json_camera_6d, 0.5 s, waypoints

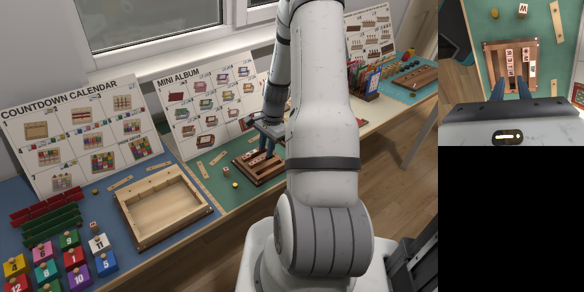R 157 15 910, -3 78 63, -55 -53 64, 27. Base. Camera 1416, -3 -76 -65
{"arm": {"position": [0.157, 0.015, 0.910], "rotation": [-0.832, 0.327, -0.447, -0.553, -0.534, 0.639], "gripper": 0.027}, "base": [0.000, 0.000, 0.000]}

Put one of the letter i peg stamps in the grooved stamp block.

{"arm": {"position": [0.320, -0.047, 0.965], "rotation": [-0.842, 0.359, -0.403, -0.540, -0.544, 0.643], "gripper": 0.030}, "base": [0.000, 0.000, 0.000]}
